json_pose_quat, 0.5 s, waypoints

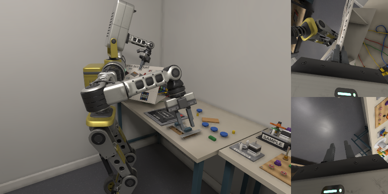R 357 -487 241, 28 -25 -93, 96 8 27, 30. L 230 431 309, -42 -28 -87, 52 70 -48, 3. Base. Camera 146 -1096 573, 8 94 -32, 100 -8 0
{"right": {"position": [0.357, -0.487, 0.241], "rotation": [0.193, 0.680, 0.707, 0.008], "gripper": 0.030}, "left": {"position": [0.230, 0.431, 0.309], "rotation": [0.155, -0.323, -0.910, 0.208], "gripper": 0.003}, "base": [0.000, 0.000, 0.000]}

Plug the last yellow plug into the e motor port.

{"right": {"position": [0.357, -0.488, 0.241]}, "left": {"position": [0.289, 0.488, 0.318], "rotation": [0.211, -0.563, -0.782, 0.163], "gripper": 0.000}}
